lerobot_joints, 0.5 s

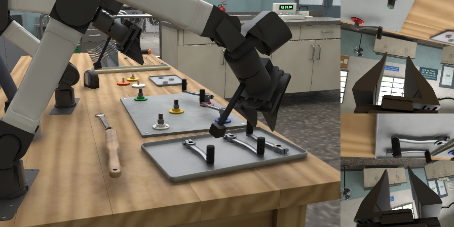R joints 5 30 84 29 64 -30, 569 -200 82, 52 48 -71, -69 73 -1, 40. L joints -13 -47 145 27 89 -1, 307 353 136, 81 17 -57, -20 98 0, 40. Camera 313 -986 349, 7 96 -29, 100 -8 -1
{"right_j1.pos": 5.1, "right_j2.pos": 29.7, "right_j3.pos": 83.7, "right_j4.pos": 28.6, "right_j5.pos": 64.3, "right_j6.pos": -29.5, "right_grip.pos": 53, "left_j1.pos": -12.6, "left_j2.pos": -47.3, "left_j3.pos": 145.0, "left_j4.pos": 26.8, "left_j5.pos": 89.2, "left_j6.pos": -0.6, "left_grip.pos": 53}

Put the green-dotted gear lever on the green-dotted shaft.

{"right_j1.pos": 5.4, "right_j2.pos": 30.9, "right_j3.pos": 86.1, "right_j4.pos": 25.4, "right_j5.pos": 64.3, "right_j6.pos": -29.1, "right_grip.pos": 54, "left_j1.pos": -12.6, "left_j2.pos": -47.3, "left_j3.pos": 145.0, "left_j4.pos": 26.8, "left_j5.pos": 89.2, "left_j6.pos": -0.6, "left_grip.pos": 53}
